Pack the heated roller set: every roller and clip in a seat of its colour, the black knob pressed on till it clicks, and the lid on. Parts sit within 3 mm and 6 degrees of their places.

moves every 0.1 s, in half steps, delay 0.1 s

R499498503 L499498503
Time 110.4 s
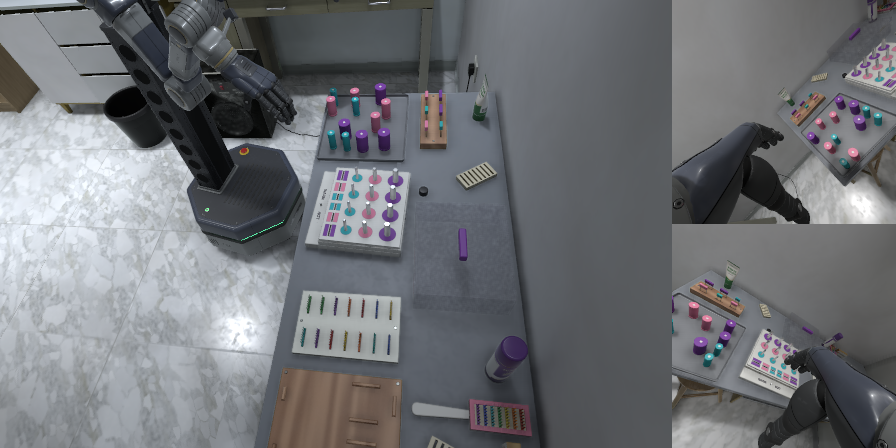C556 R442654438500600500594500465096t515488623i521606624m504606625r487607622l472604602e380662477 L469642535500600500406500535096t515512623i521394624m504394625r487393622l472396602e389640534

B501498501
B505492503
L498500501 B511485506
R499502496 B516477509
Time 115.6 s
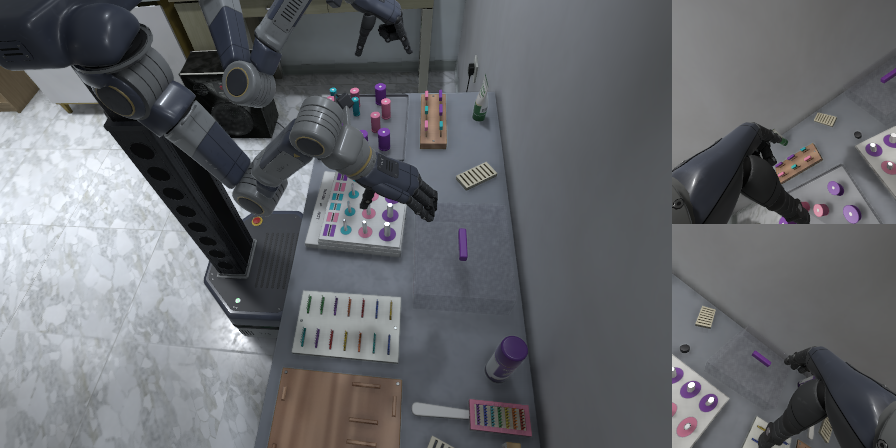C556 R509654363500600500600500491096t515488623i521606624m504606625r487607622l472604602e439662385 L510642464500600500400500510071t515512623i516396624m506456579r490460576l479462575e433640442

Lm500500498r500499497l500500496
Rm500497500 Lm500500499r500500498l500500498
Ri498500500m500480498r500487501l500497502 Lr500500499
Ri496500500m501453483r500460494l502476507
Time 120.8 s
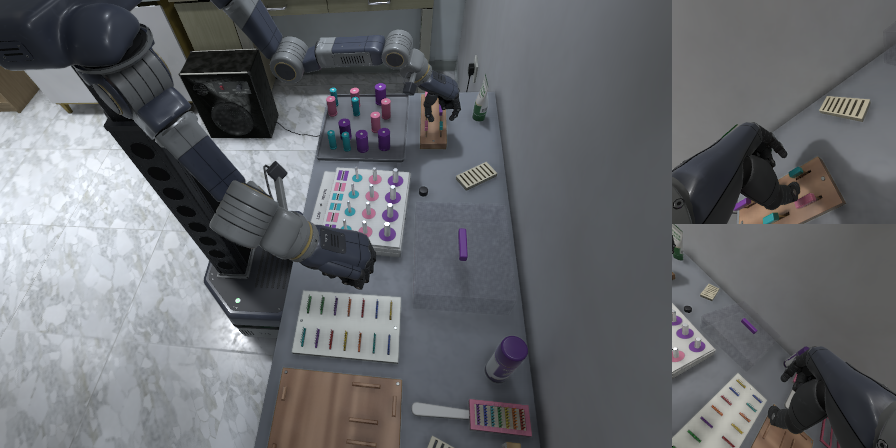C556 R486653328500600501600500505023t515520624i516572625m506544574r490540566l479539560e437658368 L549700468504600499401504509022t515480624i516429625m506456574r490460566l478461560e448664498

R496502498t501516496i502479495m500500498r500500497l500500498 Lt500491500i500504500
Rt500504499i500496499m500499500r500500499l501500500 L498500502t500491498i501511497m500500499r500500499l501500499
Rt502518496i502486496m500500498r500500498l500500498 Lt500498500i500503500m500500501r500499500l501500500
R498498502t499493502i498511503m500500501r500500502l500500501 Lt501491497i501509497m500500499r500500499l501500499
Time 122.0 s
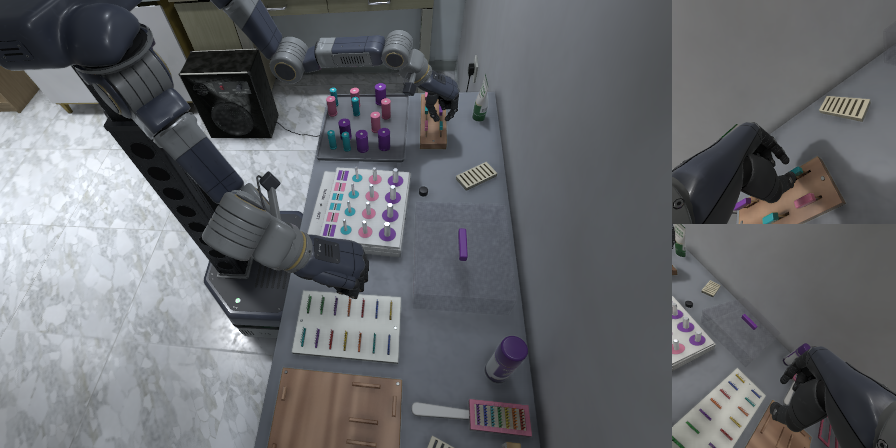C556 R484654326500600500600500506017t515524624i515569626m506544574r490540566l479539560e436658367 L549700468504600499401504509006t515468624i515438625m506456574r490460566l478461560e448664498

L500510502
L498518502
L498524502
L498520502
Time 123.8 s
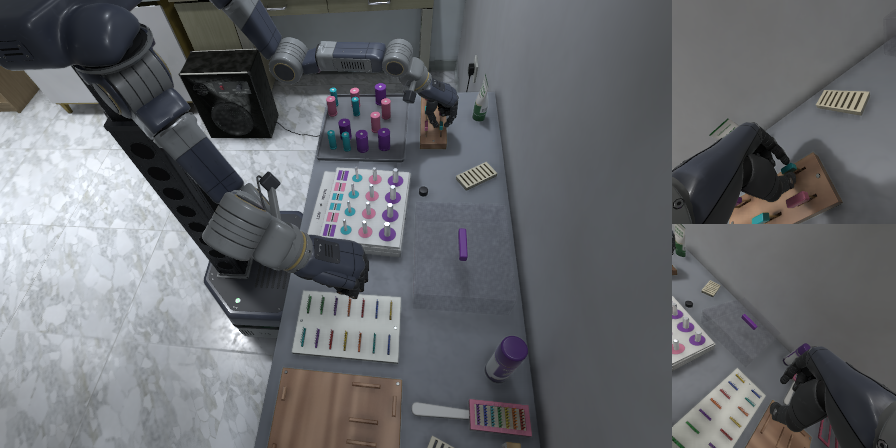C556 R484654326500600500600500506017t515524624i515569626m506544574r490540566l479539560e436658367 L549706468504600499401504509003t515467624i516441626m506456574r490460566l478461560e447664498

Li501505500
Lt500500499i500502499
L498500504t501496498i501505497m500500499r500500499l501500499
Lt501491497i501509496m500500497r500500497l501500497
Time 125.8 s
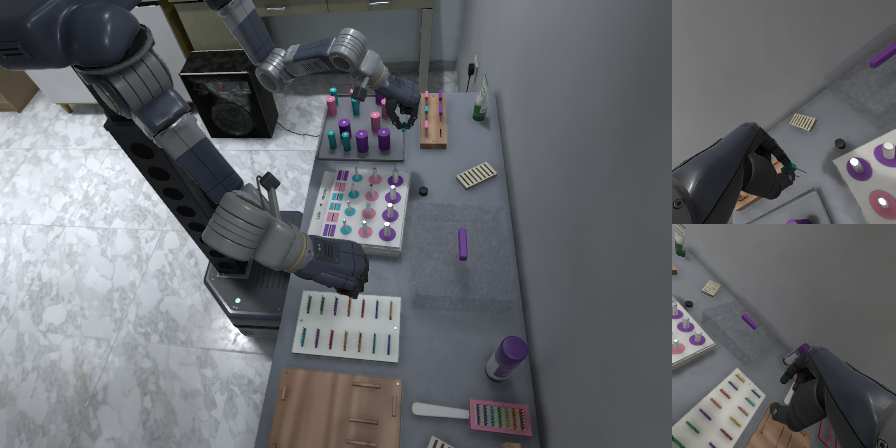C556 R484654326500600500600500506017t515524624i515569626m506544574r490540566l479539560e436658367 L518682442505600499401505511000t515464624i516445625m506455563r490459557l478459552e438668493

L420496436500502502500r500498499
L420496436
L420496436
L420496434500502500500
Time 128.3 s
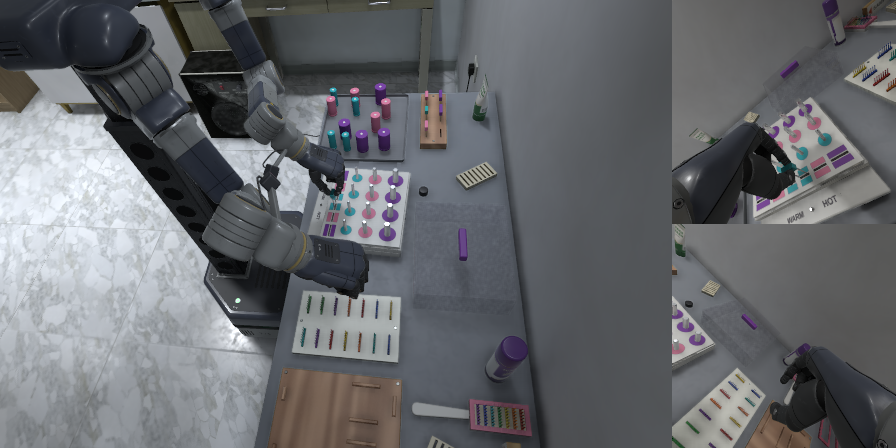C556 R484654326500600500600500506017t515524624i515569626m506544574r490540566l479539560e436658367 L474695406504600499401504515000t515464624i516445625m506455563r490457556l478458551e429669485

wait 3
L498500502
L498504502
L498506502
L498508502
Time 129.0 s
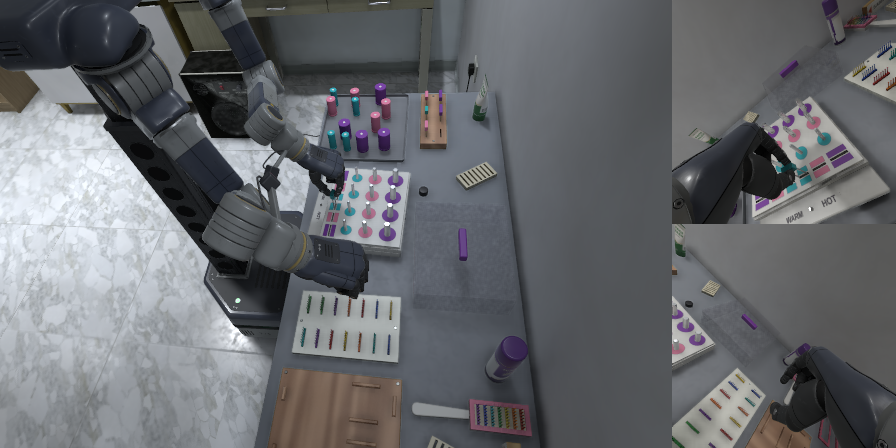C556 R484654326500600500600500506017t515524624i515569626m506544574r490540566l479539560e436658367 L474696406504600499401504515000t515464624i516445625m506455563r490457556l478458551e429669485

L500508502
L500506502
Lt502490497
hold
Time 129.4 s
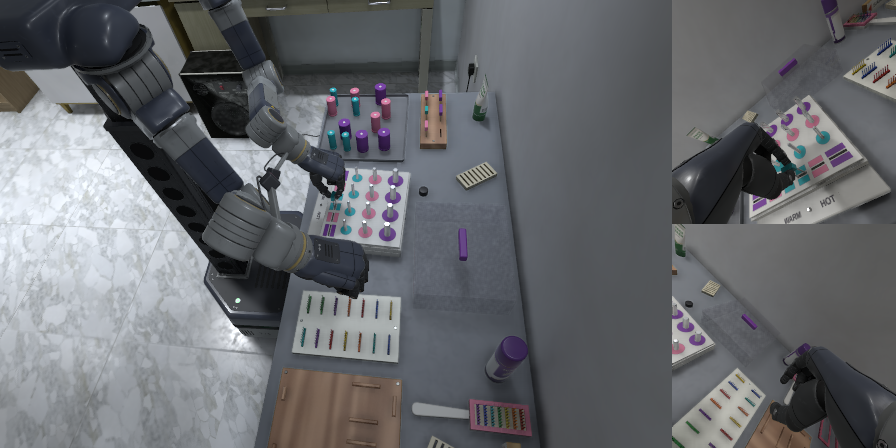C556 R484654326500600500600500506017t515524624i515569626m506544574r490540566l479539560e436658367 L474698406504600499401504515000t515464624i516445625m506455563r490457556l478458551e429669485

hold
L498500502
L498506502
L498510502
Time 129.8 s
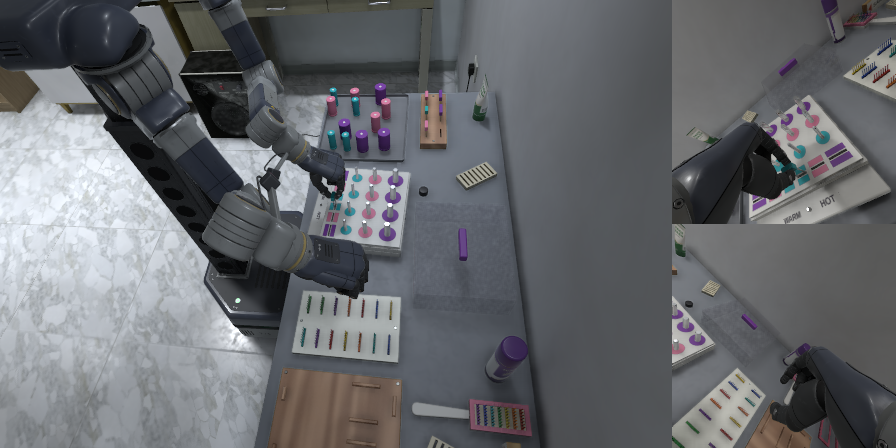C556 R484654326500600500600500506017t515524624i515569626m506544574r490540566l479539560e436658367 L474698406504600499401504515000t516464624i516445625m506455563r490457556l478458551e429669485

L498510502
L498510502
L498510502
L498508502
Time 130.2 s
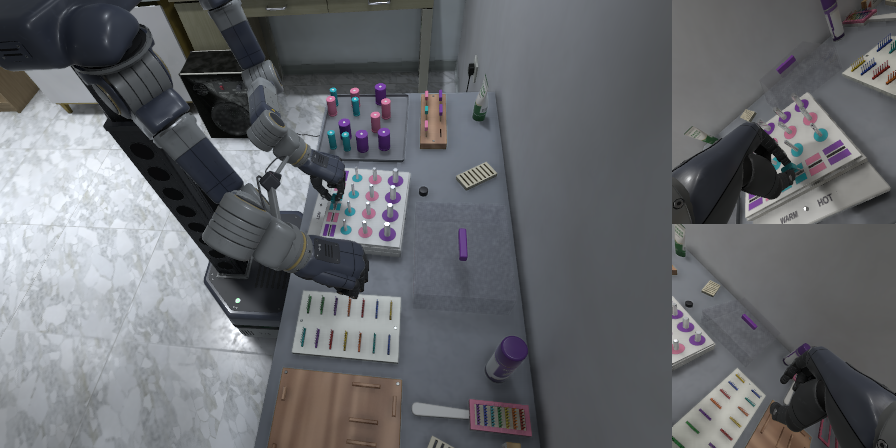C556 R484654326500600500600500506017t515524624i515569626m506544574r490540566l479539560e436658367 L474701406504600499401504515000t516464624i516445625m506455563r490457556l478458551e428670486

L500504502
hold
L498500502
hold
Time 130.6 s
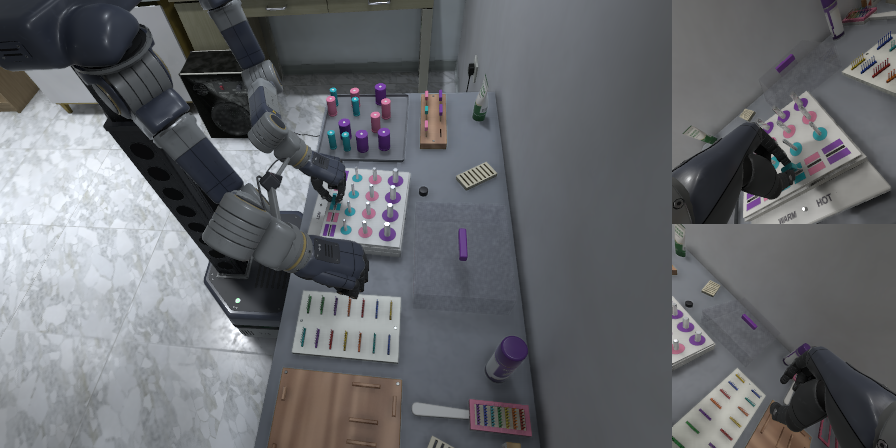C556 R484654326500600500600500506017t515524624i515569626m506544574r490540566l479539560e436658367 L474702406504600499401504515000t516464624i516445625m506455563r490457556l478458551e428670486

Lt502492497i501507497
Lt500497499i500503499
Lt500501500i500499500
Lt500502500i500498500
Lt500503500i500497500
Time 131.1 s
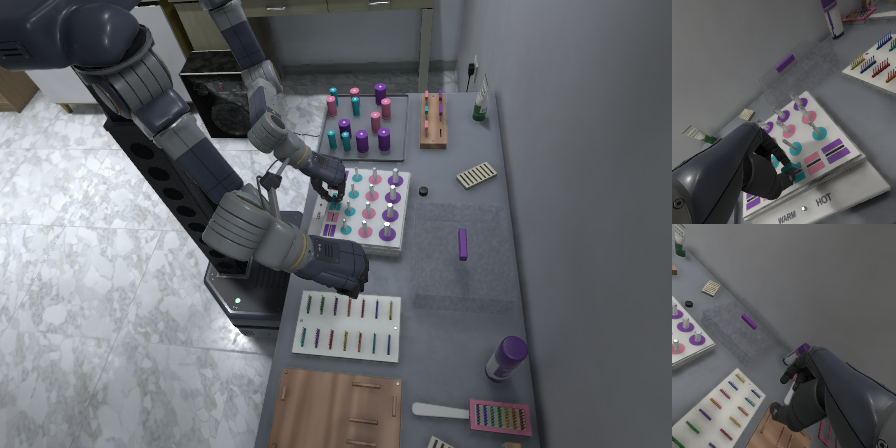C556 R484654326500600500600500506017t515524624i515569626m506544574r490540566l479539560e436658367 L474702406504600499401504515000t516465624i516444625m506455563r490457556l478458551e428670486

Lt500504500i500496500
Lt500503500m500500501
Li499496500m500500502r500501502l500500503
L500496502m500501507r500502506l501502505
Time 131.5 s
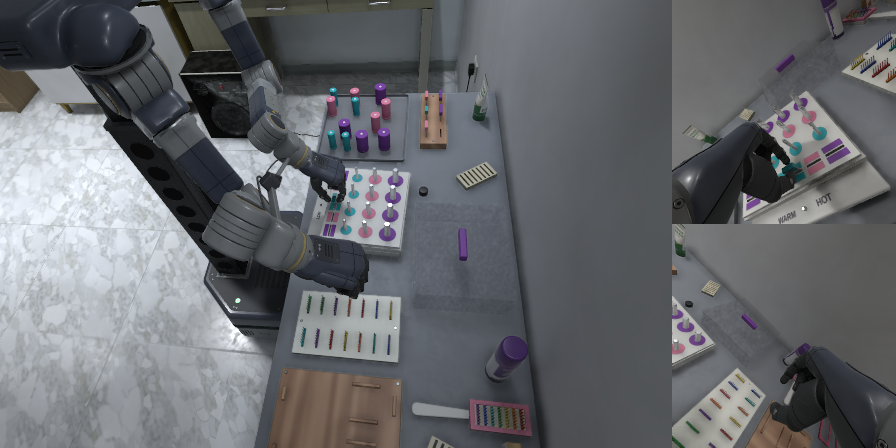C556 R484654326500600500600500506017t515524624i515569626m506544574r490540566l479539560e436658367 L474702406504600499401504515006t515469624i516440625m506455563r490457556l478458551e428670486

L500478502m500501504r500502504l501502506
L502456506m500501507r500502506l500501503
L519448525500498500500m500500505r500501505l500500502
L545452547m500500505l500500502
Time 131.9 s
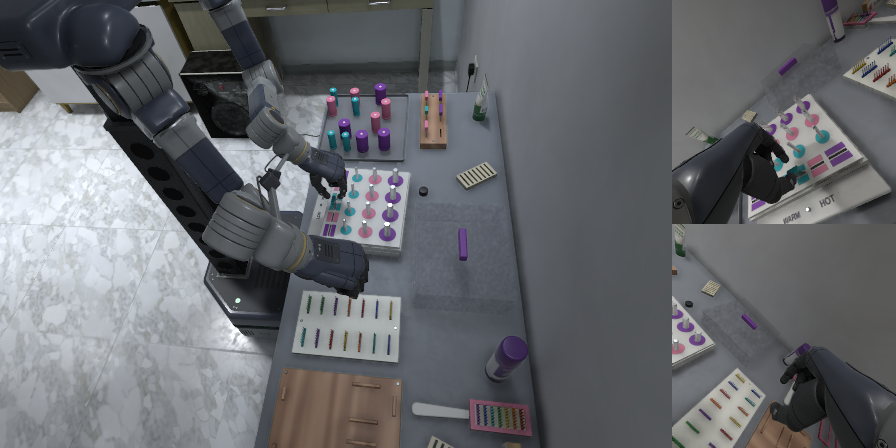C556 R484654326500600500600500506017t515524624i515569626m506544574r490540566l479539560e436658367 L474697406504600499401504515007t515469624i515437625m506456569r490459561l478460557e429670485

L562474566
L572496576500498500500m500500502r500500501
L574506580r500500501
L574508578l501501501
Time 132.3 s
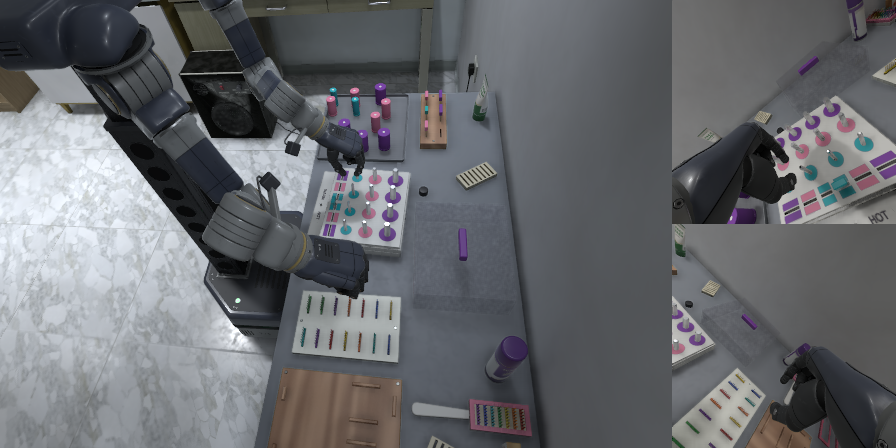C556 R484654326500600500600500506017t515524624i515569626m506544574r490540566l479539560e436658367 L487691419504600499401504514007t515469624i515437625m507457574r490460565l478460558e428671490

L574508578500498500500
L576508578
L576508580500498498500
L574508580500498498500
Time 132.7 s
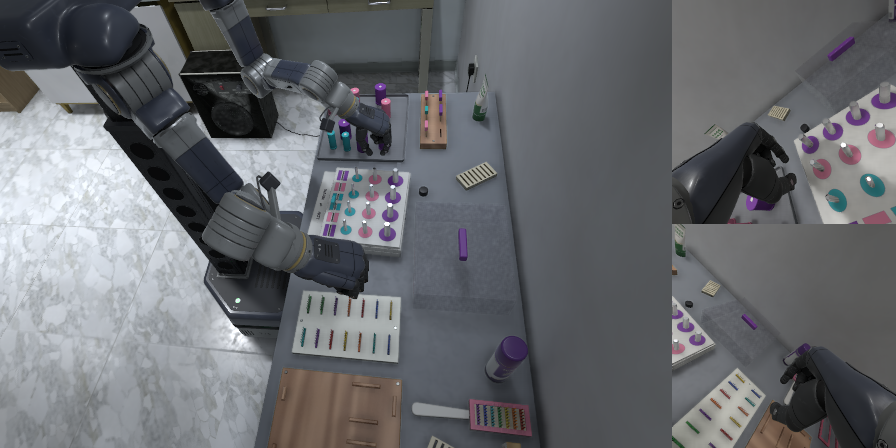C556 R484654326500600500600500506017t515524624i515569626m506544574r490540566l479539560e436658367 L504693436503600499401503513007t515469624i515437625m507457574r490460566l479461559e427671495

L574508578
L574508578500498498500
L576506578500496498500
L574506578e540488513
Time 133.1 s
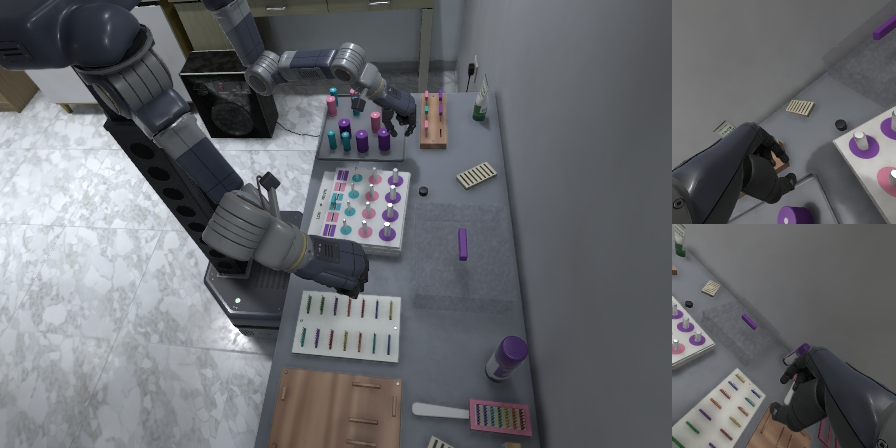C556 R484654326500600500600500506017t515524624i515569626m506544574r490540566l479539560e436658367 L521695453504600499401504512007t515469624i515437625m507457574r490460566l479461559e430671497

L574506578500498500500
L574508580
L574508578500498498500
L570506574
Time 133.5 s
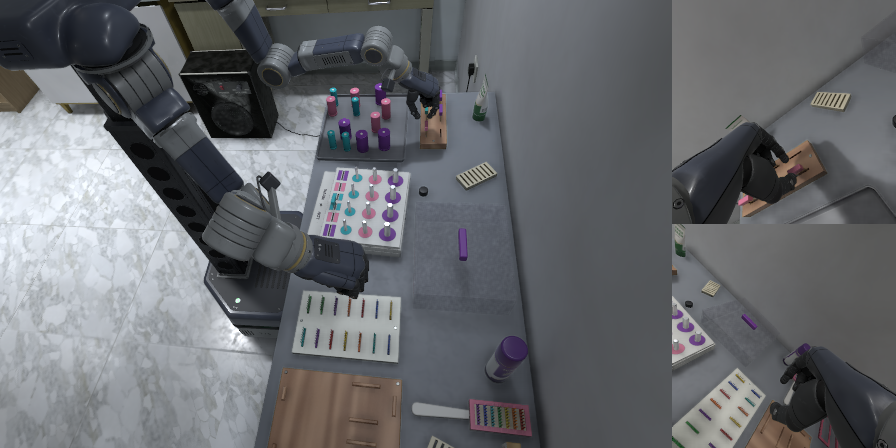C556 R484654326500600500600500506017t515524624i515569626m506544574r490540566l479539560e436658367 L538697471503600499401503510007t515469624i515437625m507457574r490460566l479461559e439668499

L553510555500498498500
L531514535
L514512518
hold
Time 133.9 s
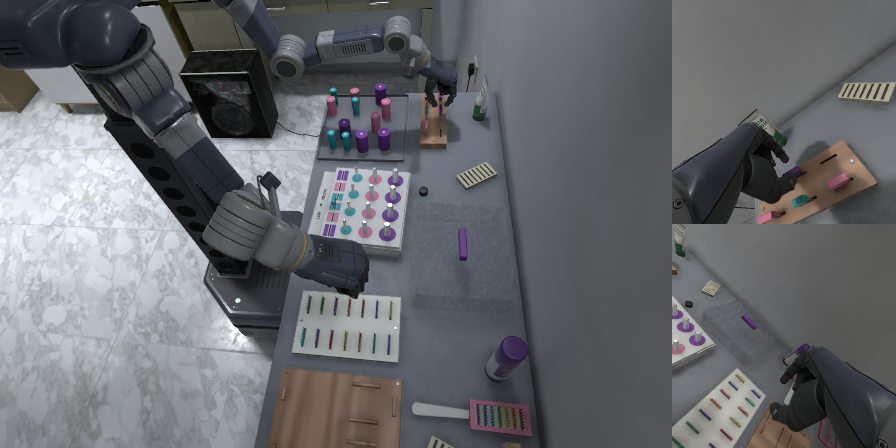C556 R484654326500600500600500506017t515524624i515569626m506544574r490540566l479539560e436658367 L550700483504600499400504509007t515469624i515437625m507457574r490460566l479461559e447664501

hold
L498498500
hold
hold
hold
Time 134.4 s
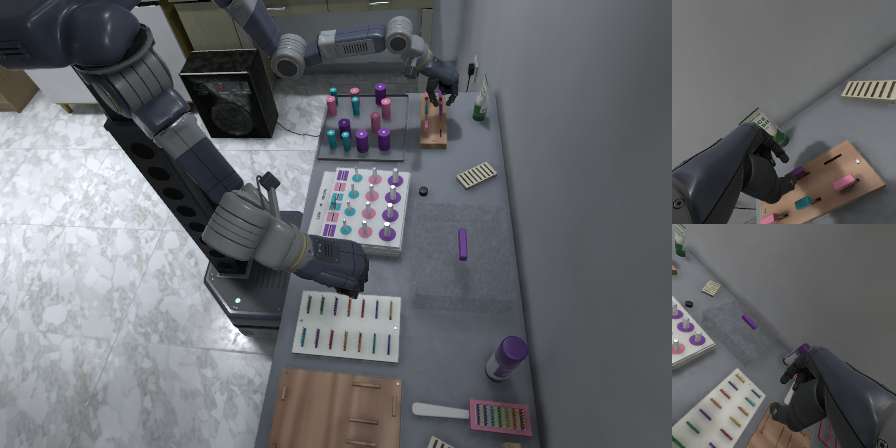C556 R484654326500600500600500506017t515524624i515569626m506544574r490540566l479539560e436658367 L551701484505600500400505509007t515469624i515437625m507457574r490460566l479461559e447664502

L498508500
L498516500
L496522502
L498524502
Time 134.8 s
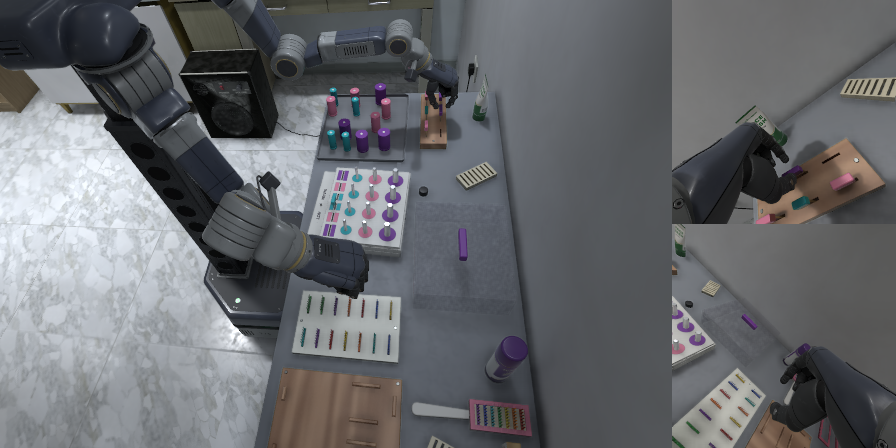C556 R484654326500600500600500506017t515524624i515569626m506544574r490540566l479539560e436658367 L551703483504600500400504509007t515469624i515437625m507457574r490460566l479461559e447664501

L498518502
L498508502
hold
hold
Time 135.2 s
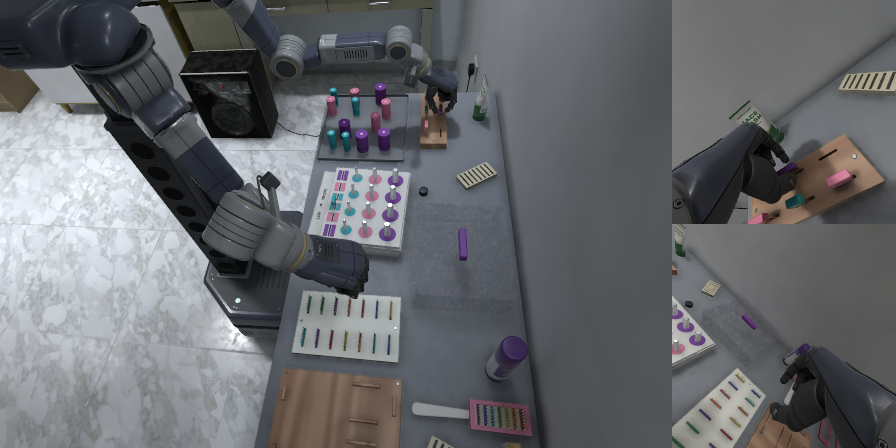C556 R484654326500600500600500506017t515524624i515569626m506544574r490540566l479539560e436658367 L551706483504600500400505509007t515469624i515437625m507457574r490460566l479461559e446664501

hold
Lt499497500i500505500
hold
Li501505500
Lt500497500i501505500
Li500505500
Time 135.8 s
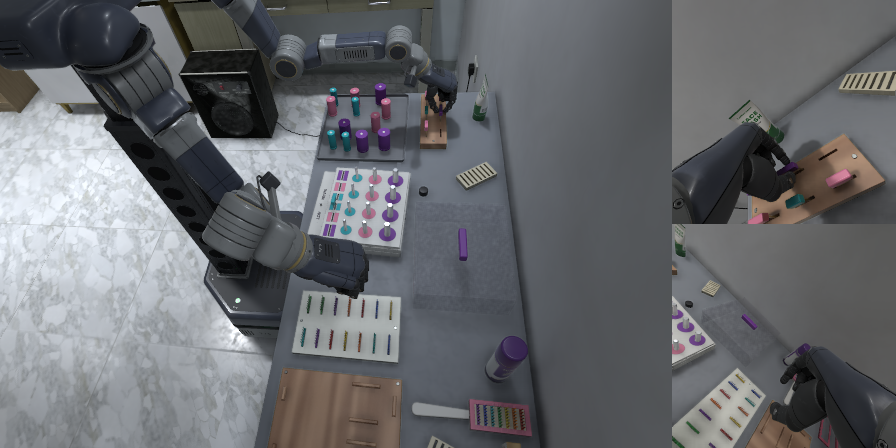C556 R484654326500600500600500506017t515524624i515569626m506544574r490540566l479539560e436658367 L551706484505600500400505509003t515467624i516441625m507457574r490460566l479461559e446664501

Lt500497500i500505500
Lt500499500i500503499
Lt501494498i501506497m500500498r500500498l500500499
Lt502490497i502510496m500500497r500500497l500500497
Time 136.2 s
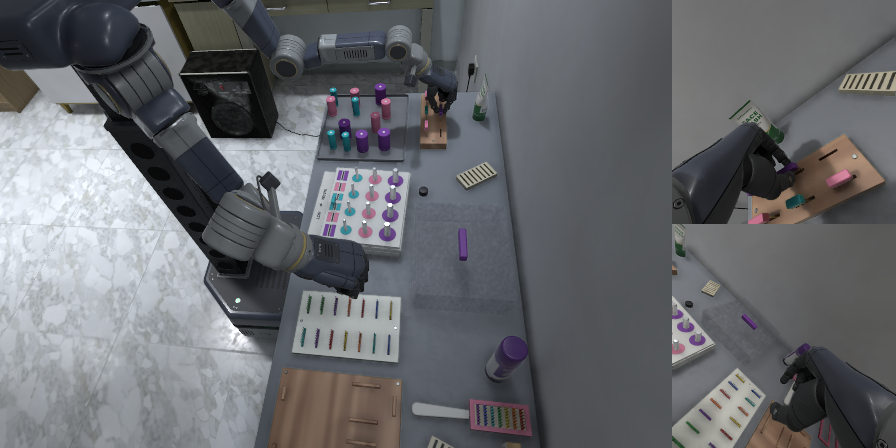C556 R484654326500600500600500506017t515524624i515569626m506544574r490540566l479539560e436658367 L551706483505600500400505509000t515466624i516445626m507457574r490460566l479461559e446664501

Lt502489496i502510496m500500497
L498486500i502510496m500500497r500500497
L498466500t501489497m500500497r500500497l501499498
L496438498m500500497l501499498
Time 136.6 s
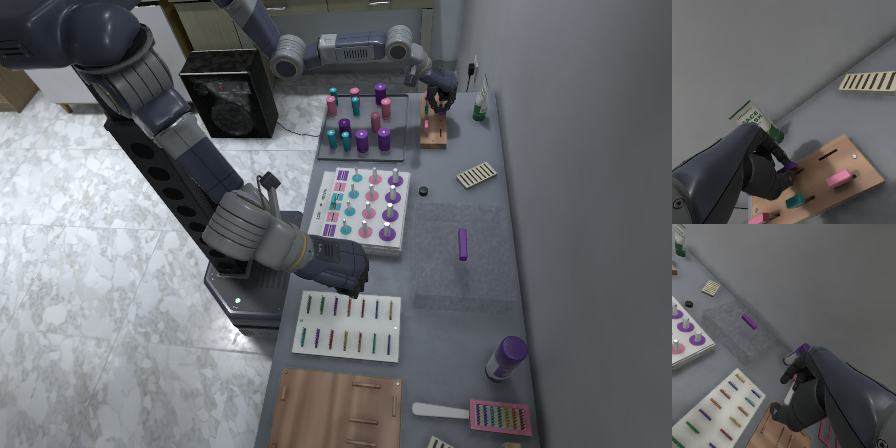C556 R484654326500600500600500506017t515524624i515569626m506544574r490540566l479539560e436658367 L551705483504600500400504509000t515465624i517445625m507456571r490460563l479461557e446664501

L492412494m500500497r500500497l501499498
L481406479t501490497m500500497l500500498
L463420459m500500497r500499497l500500498
L446444439
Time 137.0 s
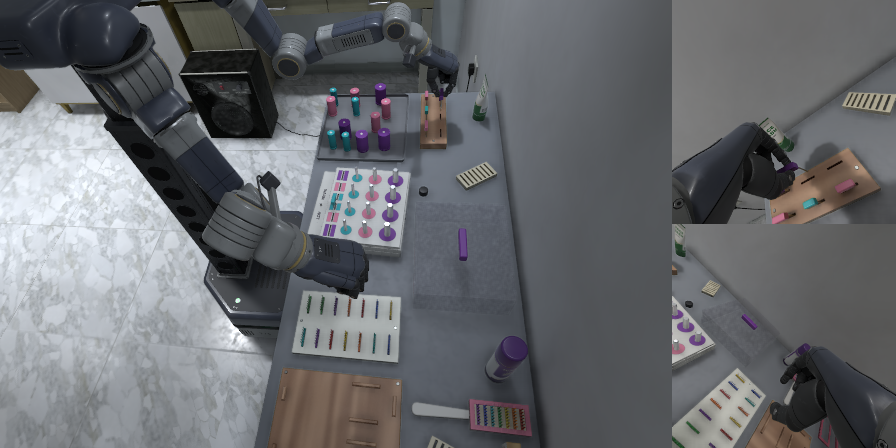C556 R484654326500600500600500506017t515524624i515569626m506544574r490540566l479539560e436658367 L549689481505600500401505509000t515464624i517445625m507456567r490460560l479460554e448663501

L436470424500502502500m500500497r500499498l500499498
L430490418
L430496418m500499498r499499498
L430498420498502500500
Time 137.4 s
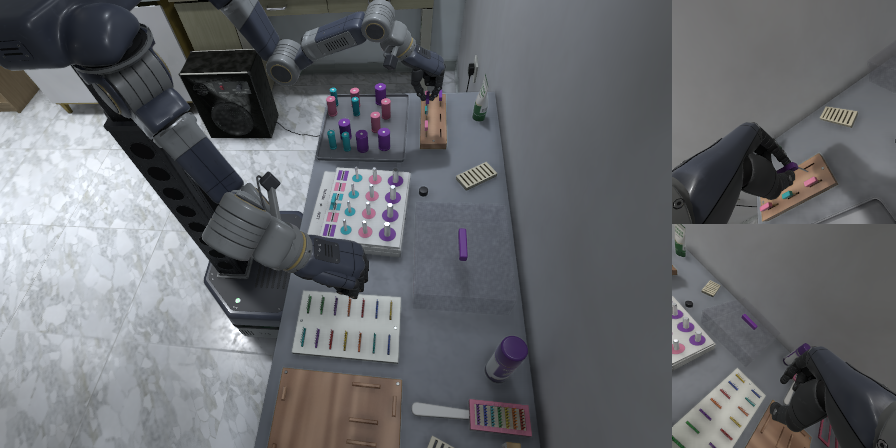C556 R484654326500600500600500506017t515524624i515569626m506544574r490540566l479539560e436658367 L536681465504600500401504510000t515464624i517445625m507456564r490459557l479459552e444666497

L430500418
L430500418500502502500
L430498418
L430498418500502500500
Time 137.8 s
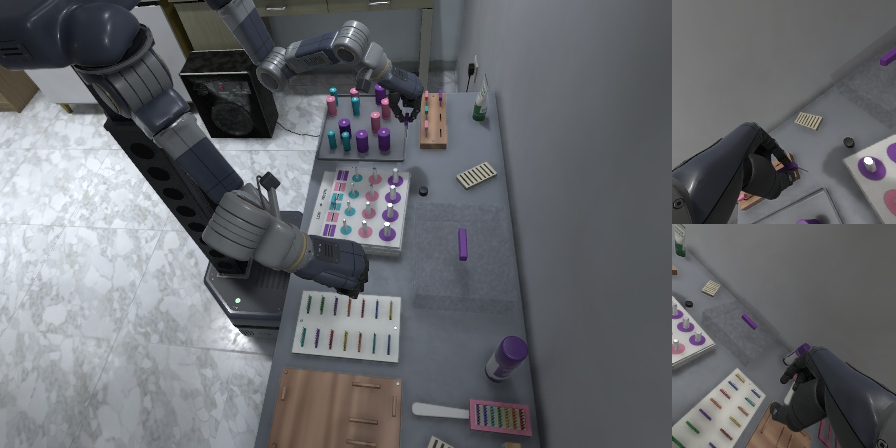C556 R484654326500600500600500506017t515524624i515569626m506544574r490540566l479539560e436658367 L521681447504600499401504511000t515464624i517445625m507455563r490458556l478459551e438668493

L430498420500504500500
L430498420
L430498420
L430500420
